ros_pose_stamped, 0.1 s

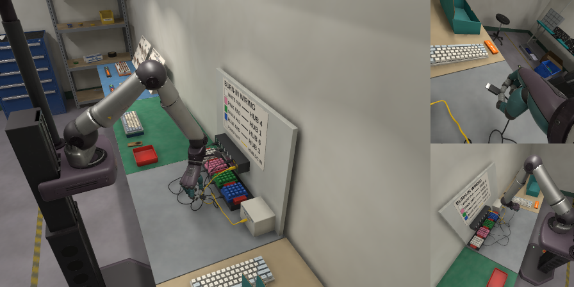R 433 -172 969, 14 -15 -98, -79 -61 -2, 0, tips 18 36 107, 19 50 108, 7 45 63, -10 43 55, -22 42 50. Base. Camera 150 -1076 1838, 31 78 -54, 92 -38 -2
pose: {position: {x: 0.4333, y: -0.1716, z: 0.9691}, orientation: {x: 0.893, y: -0.439, z: 0.095, w: 0.037}}
gripper: {position: 0.0000}
thumb: {thumb_x: 0.0177, thumb_y: 0.0364, thumb_z: 0.1067}
index: {index_x: 0.0194, index_y: 0.0503, index_z: 0.1081}
middle: {middle_x: 0.0069, middle_y: 0.0450, middle_z: 0.0625}
ring: {ring_x: -0.0100, ring_y: 0.0433, ring_z: 0.0553}
little: {little_x: -0.0219, little_y: 0.0422, little_z: 0.0504}
base: {forward: 0.0000, left: 0.0000, turn_left: 0.000}

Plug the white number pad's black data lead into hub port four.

pose: {position: {x: 0.4316, y: -0.1054, z: 0.9926}, orientation: {x: 0.929, y: -0.360, z: 0.085, w: 0.024}}
thumb: {thumb_x: 0.0197, thumb_y: 0.0564, thumb_z: 0.0937}
index: {index_x: 0.0234, index_y: 0.0323, index_z: 0.0931}
middle: {middle_x: 0.0069, middle_y: 0.0450, middle_z: 0.0632}
ring: {ring_x: -0.0102, ring_y: 0.0436, ring_z: 0.0552}
little: {little_x: -0.0212, little_y: 0.0414, little_z: 0.0510}
